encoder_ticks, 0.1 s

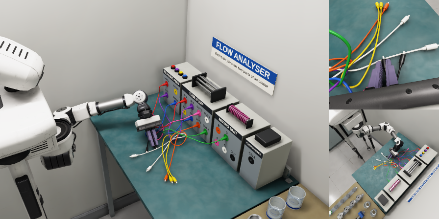R joints -78 73 81 106 62 86 66, 667 58 18, -6 -70 -71, -100 7 1, 9. Torso joints 574. Base. Camera 150 -954 1028, 40 71 -58, 87 -49 0
1158,2880,2970,3253,2759,3021,2799,9,574,0,0,2048

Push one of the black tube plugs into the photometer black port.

1144,2914,2932,3302,2750,2972,2684,0,574,0,0,2048
